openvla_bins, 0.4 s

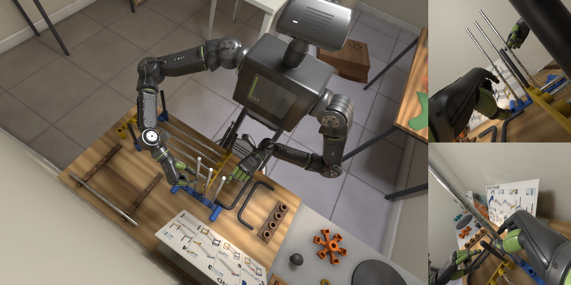R -70 134 826, 84 29 45, -6 89 -45, 0, tips 16 36 124, 17 57 126, 7 45 63, -10 43 56, -21 39 53. L 73 161 961, -59 76 26, 36 -5 93, 50, tips 15 -3 124, 15 -91 125, 7 -44 74, -10 -41 66, -21 -39 59. Base. Camera 1037, 11 -45 -89

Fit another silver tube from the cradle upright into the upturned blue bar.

126 133 137 128 129 128 1 128 128 128 128 128 128 128 128 128 128 128 128 128 128 128 128 128 128 128 128 128 131 128 128 128 128 128 128 128 128 128 128 128 128 128 128 128 128 128 128
